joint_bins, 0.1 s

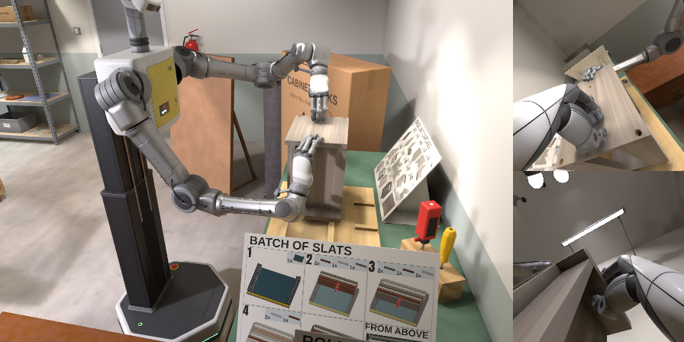R joints 28 4 17 68 144 -76 -101, 673 -106 1038, 41 85 33, -15 -29 95, 9, tips 18 47 131, 26 72 137, 8 72 137, -11 73 133. L joints 62 41 -36 97 90 -81 -22, 661 92 1069, 1 -2 -100, -14 99 -3, 14, tips 17 -40 131, 24 -71 133, 7 -71 133, -11 -75 132. Torso joints 862. Base. Camera 727 -1229 1509, -20 87 -45, 98 20 -3

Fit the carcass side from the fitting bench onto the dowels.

126 128 126 136 127 133 131 0 126 113 137 130 142 134 129 136 132 128 132 130 131 129 130 129 130 126 130 68 128 128 128 128 127 128 128 128 128 128 128 128 128 128 128 128
